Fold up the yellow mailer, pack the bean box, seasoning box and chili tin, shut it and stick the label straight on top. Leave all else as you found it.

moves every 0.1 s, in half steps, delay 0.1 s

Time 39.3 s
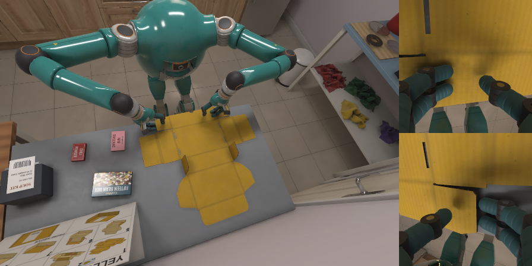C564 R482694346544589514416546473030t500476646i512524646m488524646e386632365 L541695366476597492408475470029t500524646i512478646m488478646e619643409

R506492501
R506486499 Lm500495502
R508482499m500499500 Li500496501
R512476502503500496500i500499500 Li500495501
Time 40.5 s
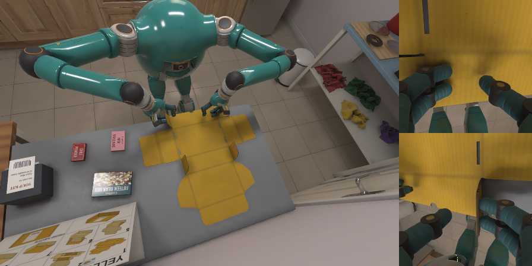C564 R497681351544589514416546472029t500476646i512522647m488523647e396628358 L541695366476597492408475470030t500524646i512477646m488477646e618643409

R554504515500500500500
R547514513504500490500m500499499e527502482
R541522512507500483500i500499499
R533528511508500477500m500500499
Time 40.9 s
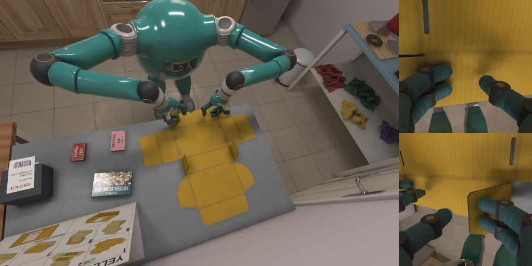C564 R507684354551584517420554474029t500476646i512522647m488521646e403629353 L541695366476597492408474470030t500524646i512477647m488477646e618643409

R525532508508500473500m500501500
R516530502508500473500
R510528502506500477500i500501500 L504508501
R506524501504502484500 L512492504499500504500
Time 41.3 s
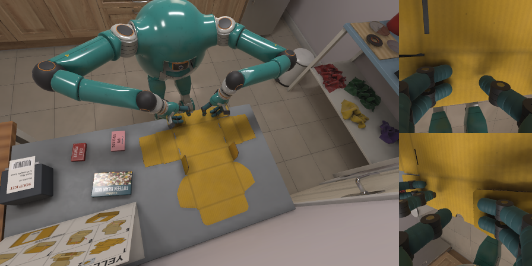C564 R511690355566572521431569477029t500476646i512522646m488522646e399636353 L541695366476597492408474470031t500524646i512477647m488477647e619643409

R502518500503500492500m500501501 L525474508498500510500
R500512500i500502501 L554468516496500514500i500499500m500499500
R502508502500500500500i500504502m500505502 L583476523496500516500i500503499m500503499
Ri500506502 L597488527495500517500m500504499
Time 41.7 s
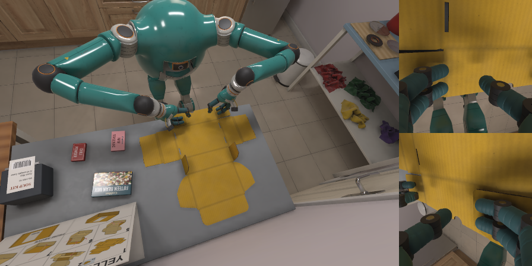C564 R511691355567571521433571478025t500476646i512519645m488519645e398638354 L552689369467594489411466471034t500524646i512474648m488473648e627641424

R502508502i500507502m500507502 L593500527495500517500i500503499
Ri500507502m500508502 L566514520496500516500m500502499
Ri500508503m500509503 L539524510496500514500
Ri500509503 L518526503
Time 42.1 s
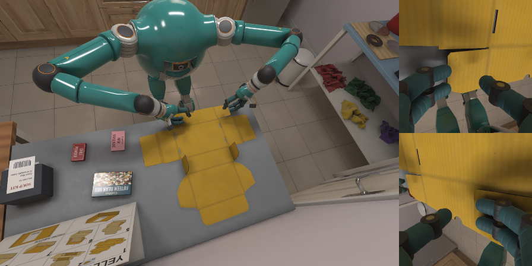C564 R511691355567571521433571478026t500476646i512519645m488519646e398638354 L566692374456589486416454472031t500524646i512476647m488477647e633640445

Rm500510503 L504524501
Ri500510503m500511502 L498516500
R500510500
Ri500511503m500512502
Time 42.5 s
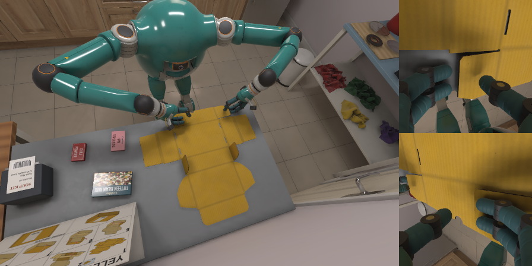C564 R511691355568571521433571478027t500476646i512521646m488521646e398638354 L567695374456588485416453472030t500524646i512477647m488477646e633641445

Rm500512502
Ri500512503m500512503
Rm500513503
Ri500513502
Rm500513502 L501502496e500496500
Ri500513502m500514502 Le498492498
Ri500513502
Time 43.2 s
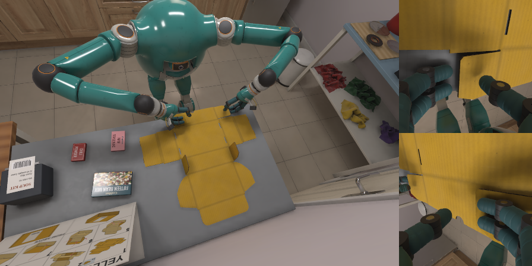C564 R511690356568571521433571478029t500476646i512522646m488522646e398638354 L567695374456589486416453472030t500524646i512478646m488477646e633640445

Ri500513502 Li500499500
hold
Rm500514503 L496502497
Ri500514503 L495502495500502500500
L491502493
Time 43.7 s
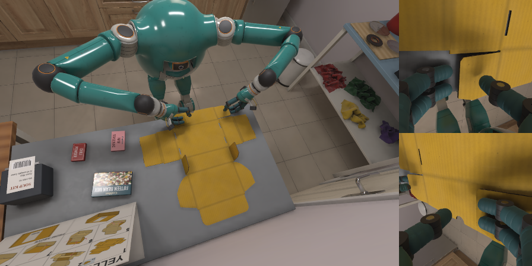C564 R511690356568570521433571478029t500476646i512522646m488522646e398637354 L567695374456589486416454473030t500524646i512478646m488477646e633640444

L489502494m500499501
Rm500514503 L490498496i500498501
Rm500515503 L494494497
L494488497
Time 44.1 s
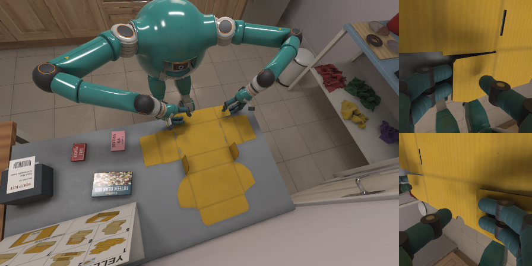C564 R511690356568570521433571478029t500476646i512522646m488522646e398637354 L565694373456589486416454473031t500524646i512476647m488476647e632641443

L494484497i500501500m500501500
Ri500514503 L493480495500500502500
L489472494499500504500
Ri500514502 L485468494499500506500
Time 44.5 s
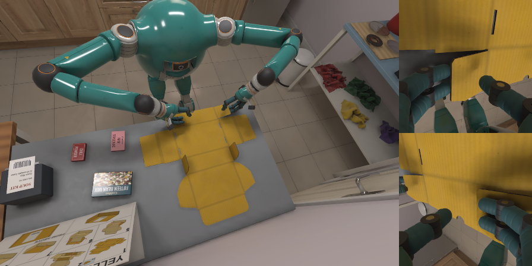C564 R511690356568570521433571478029t500476646i512523647m488523647e398637354 L563689372455588486416452473031t500524646i512476647m488476647e632640442

L481468493499500508500i500502499m500502499
Ri500515502 L477470490497500506500
L469472489
L459480488500500498500
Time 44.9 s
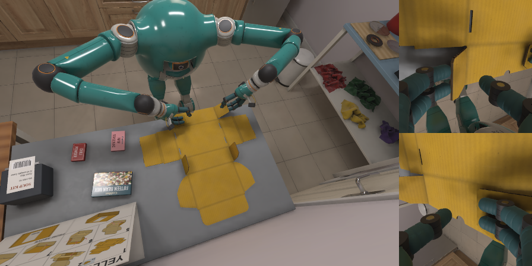C564 R511690356568570521433571478029t500476646i512523647m488523647e398637354 L558683371451586484418449474030t500524646i512477647m488477647e631639438

Rm500515503 L452492484504500490500m500502500
L446502482504500488500
L444504481503500496500
L450510484499500506500
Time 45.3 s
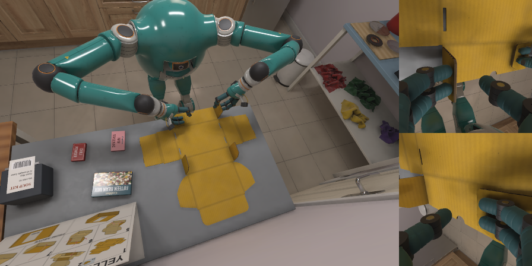C564 R511690356568570521433571478029t500476646i512523647m488523647e398637354 L547682367456589486415454473029t500524646i512477646m488478647e627640424

L458518485496500514500
L463526488495500519500e501520496
L471530489492500527500i500500501m500500499
L481530491491500529500
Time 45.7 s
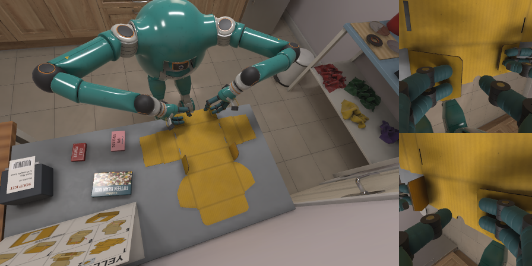C564 R511690356568570521433571478029t500476646i512523646m488523647e398638354 L538687364444581483423441476029t500524646i512477646m488478646e627645423

L487530494492500525500m500499500
L492528497493500519500
L498522498496500512500i500499500
R498508500 L500508498
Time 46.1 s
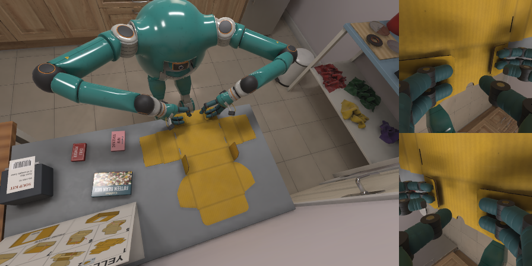C564 R511690356568570521433571478030t500476646i512523647m488523647e398638354 L536692364433572479432430479029t500524646i512479647m488478646e629651427

R500498500501502504500m500515502 L500492498500500498500i500497500m500498501
R496482499498502510500 L502474498504500490500i500496500
R490466498495500519500i500509502 L508458501507500483500
R483454493492500527500i500498500m500499500e518452501 L517452507508500475500i500499500
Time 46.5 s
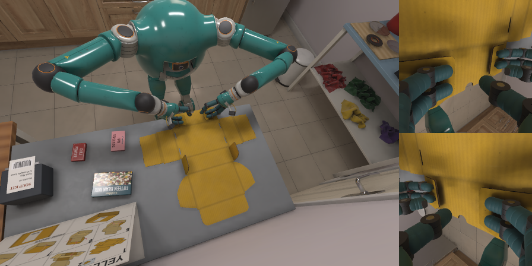C564 R510686355562576520428565477042t500476646i512536649m488536649e400634354 L537687364438576481428435477030t500524646i512477646m488477647e628648425

R471452489491500531500i500490499m500490499 L529452511509500469500
R457458487491500533500i500488498m500488498 L543460513509500467500i500501500
R446472484491500533500m500490498 L554474516511500467500
R451486476492500527500 L553486508508500473500
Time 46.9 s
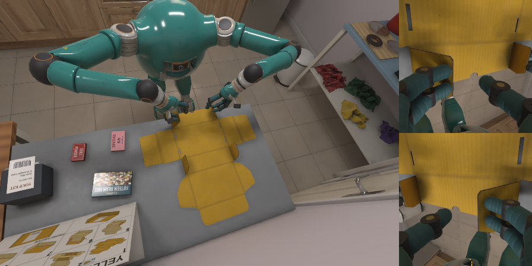C564 R503678353545588514416547474033t500476646i512526648m488527647e402625355 L545679366455588486416453474030t500524646i512477646m488477647e626639423

R470498469496500516500 L540498490504500484500
R481508453496498512500 L541508470504500488500
R479514430496500514500 L558514454504500486500e496502489
R466520422496500514500 L572520453504500486500e497502493
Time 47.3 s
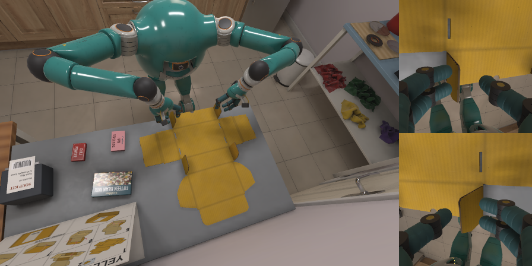C564 R495678341532594510410533472030t500476646i512524647m488523647e403625354 L558679362468594490410467472030t500524646i512477646m488477647e625638422

R451526428496500516500 L580526466504500484500e502502502
R437530436495500517500 L586532479505500483500
R432532441495500517500 L589532486505500483500
R432536443494500515500 L589536489504500484500
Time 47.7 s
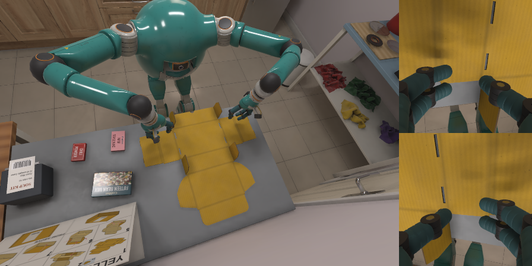C564 R482685326520598507407522471030t500476646i512524647m488523647e402628354 L577686356479598494407478471030t500524646i512477646m488477647e626639423

R436536445494500515500e489508504 L587538489502500484500
R446538455496500512500e496506501 L570538491502500486500
R466536470497500508500 L545536495
R482530485 L523530497501500496500
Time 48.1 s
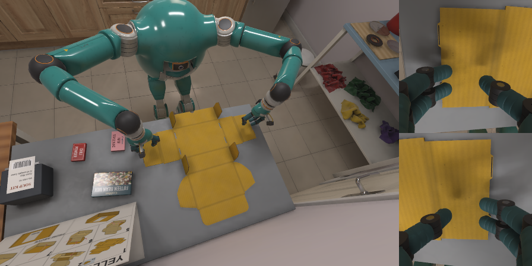C564 R471692317513599504406513470030t500476646i512524647m488523647e400630354 L591693355487599496405487471030t500524646i512477646m488477647e628642426

R495520495 L508520499
R498512500 L500512500
hold
hold
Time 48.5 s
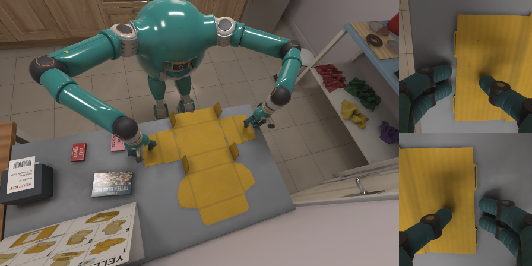C564 R469695315511599503405512470029t500476646i512522646m488522646e400631354 L594696355489599496405488470030t500524646i512477646m488478646e628643426

R502506500
Rm500501501 Li500499501
R506506501 L494506499
R514504504500500502500m500502501 L486504496500498498500
R519504505i500501501 L481504493m500499501
R517504505 L483504495502500500500
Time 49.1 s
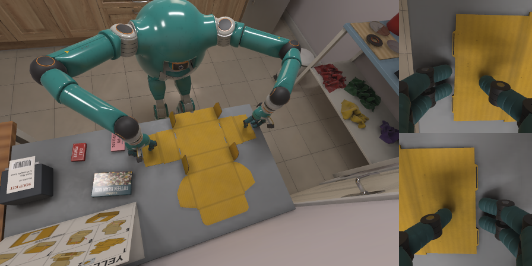C564 R471695316510599503405510470030t500476646i512523647m488523647e402631353 L592696354490599496405490470030t500524646i512477647m488477646e627643424

R514504504502500500500 L486504498
R510504504 L488504498
R508504503m500498500 Li500502500
Ri500497499m500497499 Lm500503500
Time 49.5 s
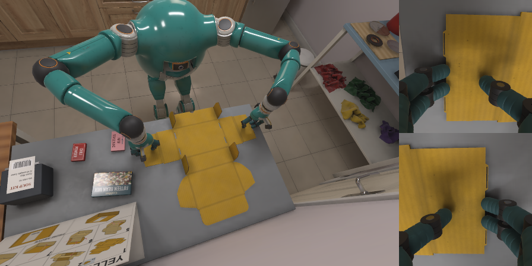C564 R473695316509600503405509470033t500476646i512526647m488526647e403630353 L590696354491600497405490470033t500524646i512474647m488474647e627643423

R506502503m500496499 L492502499500500500500i500504500
R508496503500500502500i500496499 L492498499500500498500i500505499m500504499
R508492503499500504500i500495499m500495499 L492494499501500496500m500505499
R508490501497498506500i500495499m500495499 L492492497503500494500i500505499m500505499
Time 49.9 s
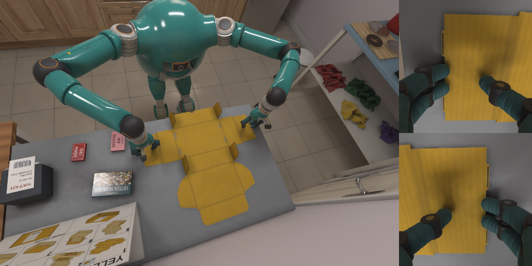C564 R473694316507600502405508470032t500476646i512526647m488526647e404630352 L590696354493600498405492469033t500524646i512474648m488474647e626642422

R508490501497498508500 L490490496503500494500i500506499m500506499e492488485
R510490504496500510500i500494499m500494499 L490490496501500492500i500506498m500506498
R510486504497500508500 L490484498501502492500i500507498m500507498
R512480504499500504500i500493498m500493498 L488482498m500508498
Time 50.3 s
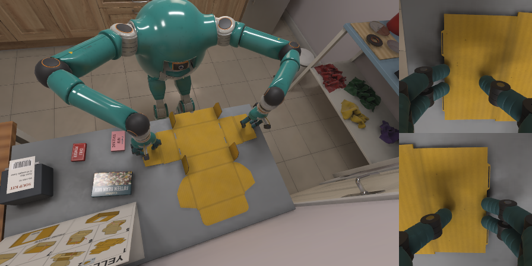C564 R474692316500600500405500470033t500476646i512526647m488526647e407628351 L589693354500600500405500470033t500524646i512475647m488474647e624640419

R516474504500500502500i500492498m500492498 L484476496500500498500i500508498m500508498
R519472507499500504500i500491498 L481472495501500496500i500508497
R525474508497500508500m500490498 L475474492504500490500i500509497m500509497
R531476509496498516500i500490497m500490497 L469476491504500484500
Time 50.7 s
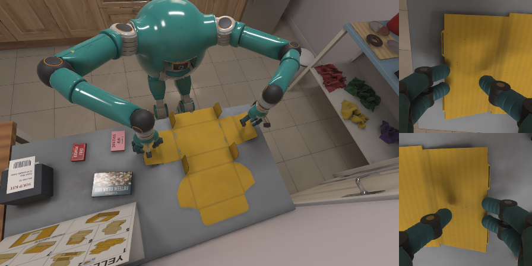C564 R475687317496600499405496470033t500476646i512526647m488526647e411625350 L588688353504600501405504470032t500524646i512475647m488475647e622638415

R535480509495498519500i500489497m500489497 L465480491505500481500i500509497m500510497
R537484510495500519500 L463486490507502481500i500510497e461480453
R529488509493500521500i500501501m500501501 L469488491507500479500i500499501m500499501e458472457
R529490511493500521500i500505502m500505502 L469488491505500479500i500495502m500495502e456466461
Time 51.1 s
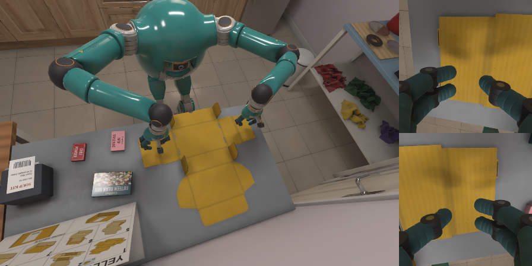C564 R482683319479598493407478470024t500476646i512517645m488517645e423622347 L581684351520598507407522471024t500524646i512483645m488483645e614633405

R529492509493500519500i500506502m500506502 L471492491505500481500i500494502m500494502e457470465
R527494508496500516500e553486496 L473494492504500484500e460476470
R521498507496500512500i500502500m500502500 L479498495504500488500e471484479
hold
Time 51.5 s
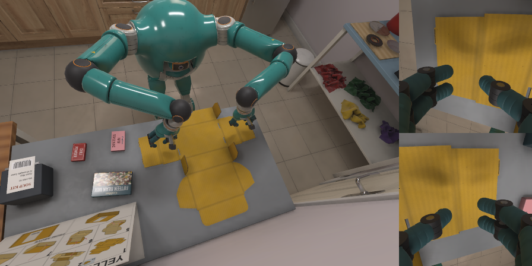C564 R487681321468594490410467472029t500476646i512522647m488522647e434620346 L576682349532594510410533472029t500524646i512478646m488478647e605628399

hold
hold
hold
R492502497503500494500 L508502501497500506500
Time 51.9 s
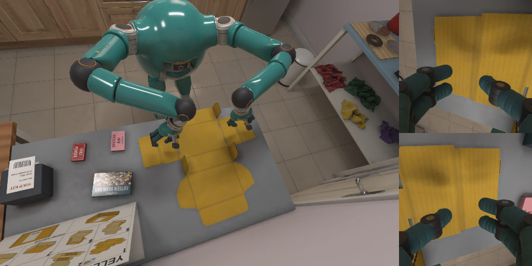C564 R488681321468594489410466472029t500476646i512523647m488523647e435620346 L575682349532594510410534472030t500524646i512477646m488477647e605628399

R481504493504500486500 L516506504496500512500e525496524
R465510489507500479500 L529510509495500521500e542502541
R454514485509500471500 L539512512491500529500e556510557
R450518484509500469500 L545516513491500533500
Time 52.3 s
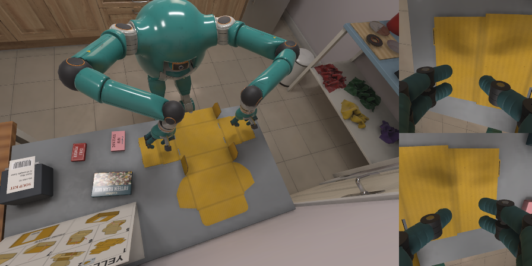C564 R480684318485599495406484470029t500476646i512523647m488523647e421622348 L582685351515599505406516470030t500524646i512477646m488477647e614629407

R450520484511498469500 L545520513491500533500
R454530485511498469500 L545530513491498531500
R457538487509500471500 L541538512492498527500
R471538491505502479500 L529538509493500521500
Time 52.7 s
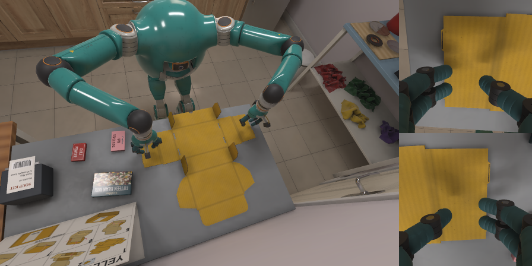C564 R471691315507600502405507469029t500476646i512523647m488523647e404629353 L590692354493600498405493469030t500524646i512477646m488477647e624634421

R483534495504500486500 L516534504496500514500
R494526497 L506524501497500506500
R498516498500500498500 L502514500
R506506501 L496508499
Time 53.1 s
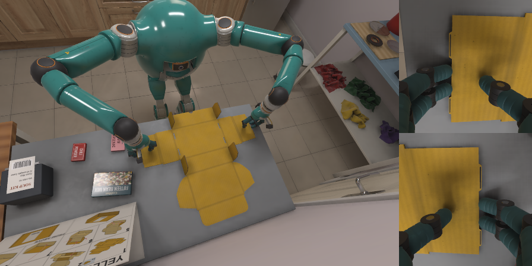C564 R470695315511599504406512469029t500476646i512522646m488522646e401631354 L591696354489599496406488469030t500524646i512477646m488478646e626637425

R510504504499500504500 L490504498502500498500
R514504504 L486504496
R516504504 L484504496
R514504504 L486504496500500500500
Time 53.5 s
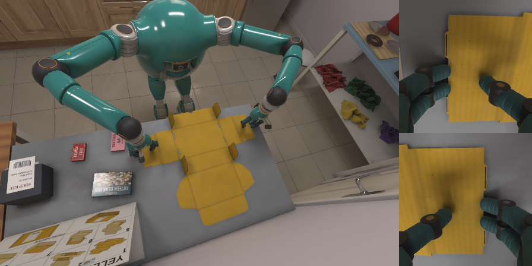C564 R472695315509600503405510469033t500476646i512526647m488526647e402631353 L589696354490599497405490469033t500524646i512474647m488474647e626637423

R512504504 L488504496i500503500
Ri500496500m500496500 L490506496m500505500
Ri500494500m500494500 Li500506499m500506499
Ri500493499m500493499 Li500507499m500507499
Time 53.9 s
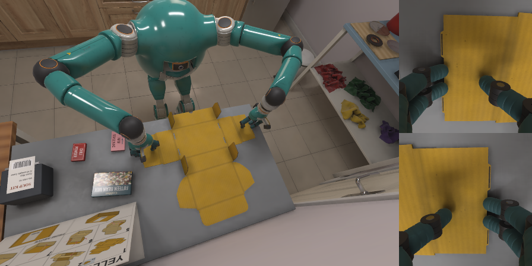C564 R472695315509600503405509469033t500476646i512526647m488526647e403631352 L589696354491600497405491469033t500524646i512474647m488474647e625637423

Ri500492499m500492499 Li500508499m500508499
Ri500491498m500491498 Li500508499m500509498
Ri500490498m500490498 Li500509499m500510498
R508506503i500490498m500490498 L492506499m500510498
R508504503i500490498m500490498 L490504498i500509498m500510498
R510500504500500500500 L488500496500502500500i500509498m500510498
R512496504500500502500i500489498m500489498 L488498496500502498500i500510498m500511498
R512494504500500502500m500489497 L488494496500500498500
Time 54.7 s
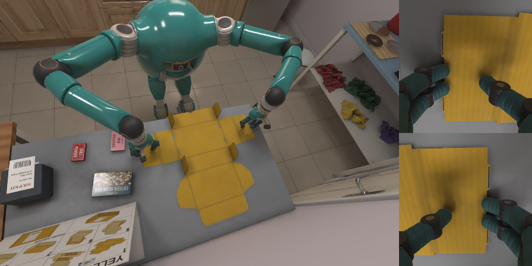C564 R472695315507600502405508470033t500476646i512526647m488526647e404631352 L589696353493600497405492469033t500524646i512474647m488474647e625636422

R512492504499500504500i500488497m500488497 L488492498503500496500i500512497m500513497
R512490504499498506500i500487497m500487496e517486495 L488490498503500494500
R512490504497498506500i500487496m500486496 L486490496501502494500i500513496m500514496
R514488504497500506500i500486496 L486488496501502494500m500514496
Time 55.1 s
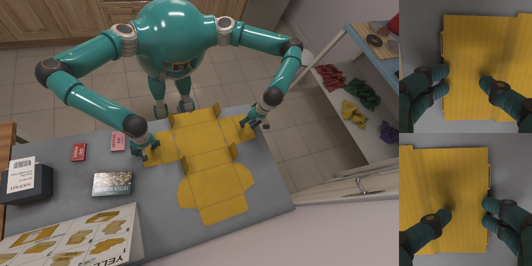C564 R473693315503600501405503469033t500476646i512526648m488526648e406629352 L588694353497600499405497469033t500524646i512474648m488474648e624635420

R515484506499500504500i500486496m500486496 L484486496501500496500i500514496m500515496
R515482506i500485496m500485496 L484482496500500498500
R519478507500498502500i500485495m500485495 L481478495502502498500i500514495m500515495
R525474508499498506500m500484495 L475476494503502494500i500514495m500516495
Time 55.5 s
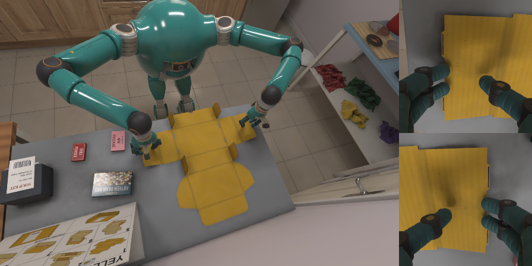C564 R473690316499600499405498470032t500476646i512525647m488525647e408627351 L588690353502600500405502469032t500524646i512475647m488475647e622633417

R531476509496500512500i500484495 L469478491504500488500i500515495
R537480510495500517500m500484495 L463482490504500484500m500516495
R539486512495498519500 L461486490505502483500
R539492512495498519500i500484495m500484495 L459492490507502481500i500515495e457482453
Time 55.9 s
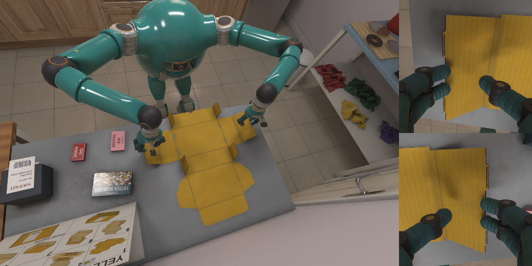C564 R478683318484599495406483470031t500476646i512524647m488524647e418623348 L583684352516599505406516469031t500524646i512476647m488476647e616630410

R539498510495498517500 L459498488507500481500m500516495
R539502510495500517500 L461504488507500483500
R537506510496500516500 L463508490506500485500
R531510509496498512500 L469510491504500488500i500510498e464486472
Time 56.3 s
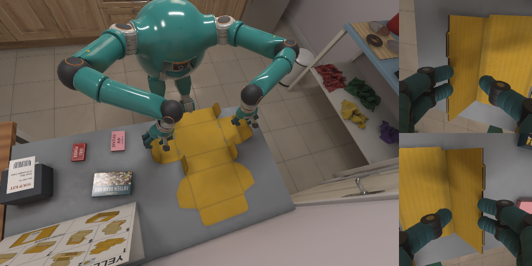C564 R484680319471595490409469471026t500476646i512519645m488519645e431621346 L577681350529595509409530470026t500524646i512481644m488481644e606627400

R517514505i500492499m500492498 L481514495i500507499m500509499
R506514501502500500500i500496500m500496500 Li500503501m500504501
Ri500500502m500500502 Li500498502m500500502
Ri500503503m500503503 Li500495503m500497503
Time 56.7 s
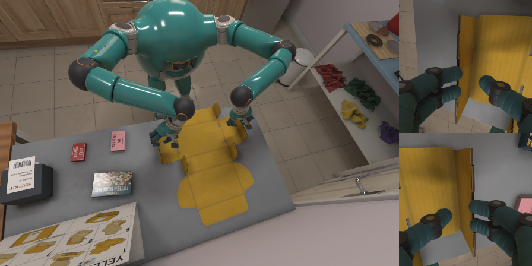C564 R487680320467594489411465471018t500476646i512512642m488511642e434620346 L574681349533594510411534471019t500524646i512489642m488488642e603624398

Ri500505504m500505504 L502516502502500500500i500493504m500495504
Ri500507504m500507504 Li500492504m500494504
Ri500506503m500506503 Li500493503m500495503
Ri500504501m500504501 Li500496502m500498502
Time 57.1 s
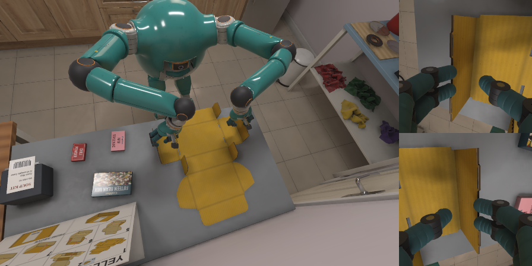C564 R487680320467594489411465471029t500476646i512523647m488523647e434620346 L574681349534594510411535471031t500524646i512477647m488476647e603625398

Lm500502500
Li500503499
Ri500495499m500495499 Li500505498m500507498
Ri500494499m500494499 Li500506498m500509498
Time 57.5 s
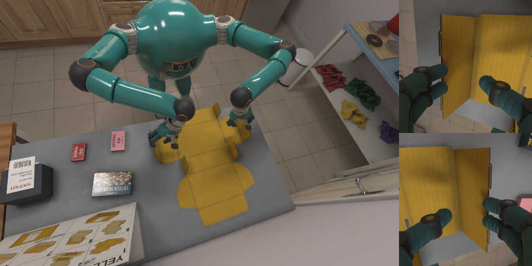C564 R487680320467594489411465471034t500476646i512528648m488527648e434620346 L574682349534593510411535471035t500524646i512472648m488472648e603625398

Rt500501500i500495499m500495499 Lt500502500i500505498m500507498
R496500497503500494500t500504499i500493498m500493498 L502500502499500508500t500511500i500495498m500498498
R490490496504500490500t500506498i500492498m500492498 L510490504498500512500t500519500i500484498m500487498
R489476506505500483500i500494498m500494498 L505476507495498519500t500525500i500474499m500474499
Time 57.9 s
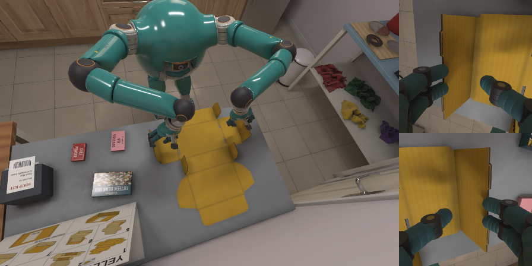C564 R486680320469595490410467471029t500478645i512524647m488524647e431620346 L575681349531595510410532471041t500530646i512472646m488473647e605625400

R490462523504500474500t500498501i500499500m500499500 L493466509489498529500t500526500i500473500m500471500
R505466545502500472500m500501501e448482520 L464474509489500533500m500480500
R524478568500500474500 L435492504491500533500i500491500
R536490582500498476500 L416512493494500525500
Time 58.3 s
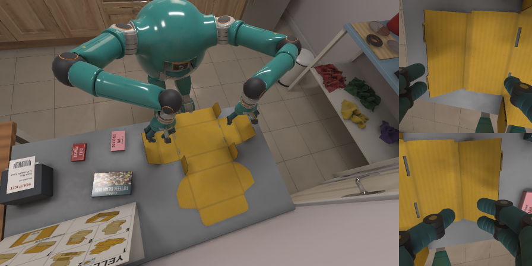C564 R488673330489599492406487470026t500478646i512521646m488522647e421617350 L567676350507600502405508469098t500558646i512443647m488443647e610625405

R537498589499498478500i500501500 L409526486496500516500
R531508588500500484500 L408534480499500508500e456510455
R526518583502500490500 L413542476e449512452
R516532563501500494500 L424550478e449518454
